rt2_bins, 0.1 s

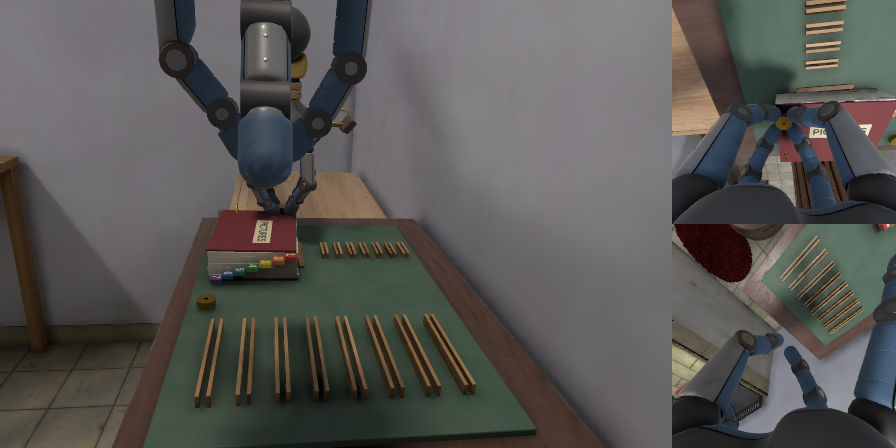R 610 -290 1158, 0 0 -100, 100 0 0, 9, tips 0 -14 179, 146 0 157, 0 14 179, -146 0 158. L 633 194 956, 0 1 -100, 65 -76 0, 20, tips 0 20 178, 20 0 178, 0 -20 178, -19 0 178. Base. Camera 613 -627 1217, 13 93 -34, 99 -12 5

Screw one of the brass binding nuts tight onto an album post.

0 128 128 128 128 128 128 243 128 128 128 128 128 128 128 128 128 128 128 128 128 128 129 128 128 163 226 128 129 128 129 128 128 128 127 128 127 128 128 128 128 128
